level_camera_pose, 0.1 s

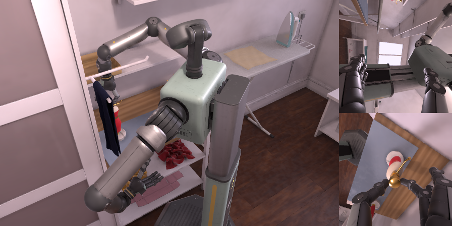R -348 983 1314, 0 100 0, -91 0 42, 22, tips 0 -23 144, 23 80 144, 0 17 147, -23 79 145. L -102 1139 952, 69 -30 66, -28 -95 -15, 126, tips 0 76 145, 23 -74 147, 0 -74 147, -23 -74 147. Base. Camera 2004, -1 63 77, 100 2 0
R413746579500600500409500542022t500500500i500500500m500500500r500500500 L475785488569470566472405485126t500500500i500500500m500500500r500500500 B500500500

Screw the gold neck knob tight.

R413747579500600500409500542022m500500499
